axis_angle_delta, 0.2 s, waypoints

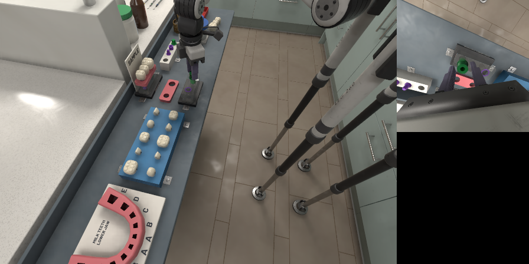R 606 165 938, 0 1 -100, -69 73 0, 35. Base. Camera 378 669 1403, 21 -50 -84, -93 -37 -1

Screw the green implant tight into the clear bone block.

position: 0.0 0.0 0.0; rotation: 0.00 0.00 1.00 29.4
